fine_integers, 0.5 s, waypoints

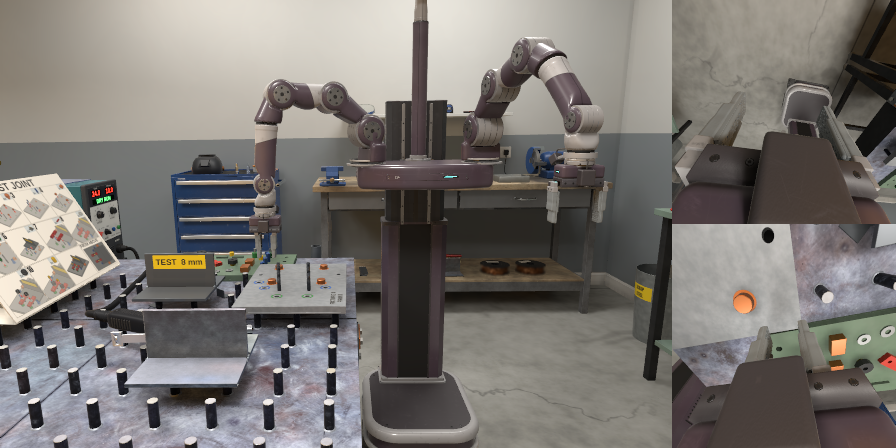R 176 -513 107, 1 0 -100, 0 -100 0, 36. L 510 283 279, 0 0 -100, 0 -100 0, 94. Base. Camera 1580 -249 481, -98 -3 -19, -3 100 -2
17610,-51319,10750,31372,-50,170,3582,50960,28310,27897,31407,0,-40,9400,0,0,0

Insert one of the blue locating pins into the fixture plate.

2962,-54873,8461,31368,94,27,3582,50924,28286,27924,31403,0,-29,9400,-1,0,-1
